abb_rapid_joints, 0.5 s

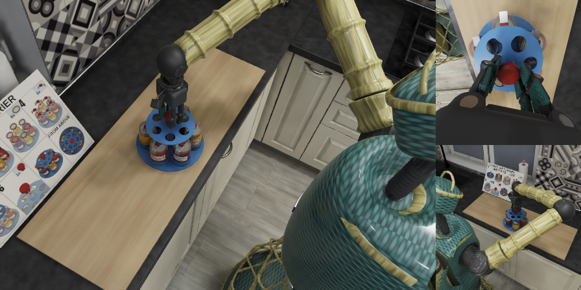R joints 122 31 60 112 -68 -70 -3, 660 -47 1077, 0 1 -100, 96 -29 0, 38. Torso joints 677. Base. Camera 234 544 2036, 22 -51 -83, -84 -54 11
MoveAbsJ [122.4,31.3,60.3,112.2,-67.7,-70.1,-3.4], vmax, fine, tool0;
g_MoveTo 38.4;
Set_torso [677.5];
Set_base [0.0,0.0,0.0];

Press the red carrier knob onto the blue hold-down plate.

MoveAbsJ [122.5,31.0,60.2,112.1,-67.7,-70.2,-3.3], vmax, fine, tool0;
g_MoveTo 57.6;
